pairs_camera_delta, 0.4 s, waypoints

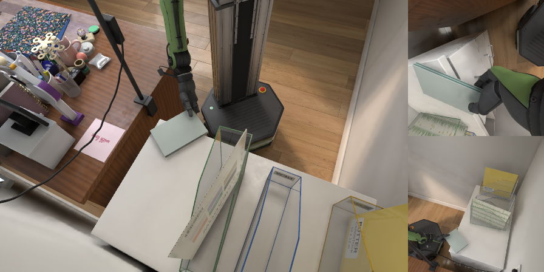R -48 -74 928, 26 86 -45, 8 44 89, 24, tips 16 27 125, 23 65 126, 6 66 125, -10 40 66. Camera 794, -8 -45 -89

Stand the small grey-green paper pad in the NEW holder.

position x=+4 y=+5 z=-3 rotation rx=+0.0 ry=+0.1 rz=+0.1 grip=-15 thumb thumb_x=-1 thumb_y=+8 thumb_z=+0 index index_x=+0 index_y=-10 index_z=+0 middle middle_x=+0 middle_y=-8 middle_z=+0 ring ring_x=+0 ring_y=+0 ring_z=-1
